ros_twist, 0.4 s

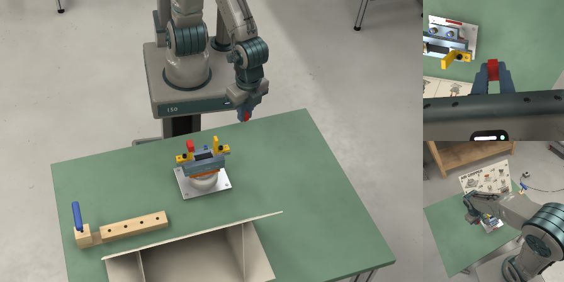R 385 112 219, 0 0 -100, -40 92 0, 15. Base. Camera 1357 -195 1292, -63 14 -76, 19 98 3

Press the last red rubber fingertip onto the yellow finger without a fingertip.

twist: {linear: {x: 0.076, y: -0.177, z: -0.032}, angular: {x: 0.00, y: 0.00, z: -0.58}}
gripper: {position: 0.000}
cmd_vel: {linear: {x: 0.000, y: 0.000}, angular: {z: 0.000}}
